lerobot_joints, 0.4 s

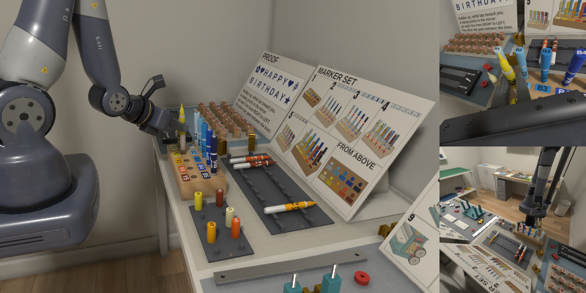R joints -27 33 140 0 -53 0, 394 173 129, 77 39 -50, 46 -89 1, 14. Torso joints 501. Base. Camera 247 -653 441, 27 87 -41, 96 -29 2
{"j1.pos": -27.3, "j2.pos": 32.5, "j3.pos": 140.3, "j4.pos": 0.1, "j5.pos": -52.5, "j6.pos": -0.3, "grip.pos": 13, "t1.pos": 500.8, "forward.pos": 0.0, "left.pos": 0.0, "turn_left.pos": 0.0}

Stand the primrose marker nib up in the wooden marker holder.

{"j1.pos": -27.4, "j2.pos": 38.5, "j3.pos": 140.0, "j4.pos": 0.3, "j5.pos": -58.1, "j6.pos": -0.3, "grip.pos": 0, "t1.pos": 500.7, "forward.pos": 0.0, "left.pos": -0.1, "turn_left.pos": 0.0}
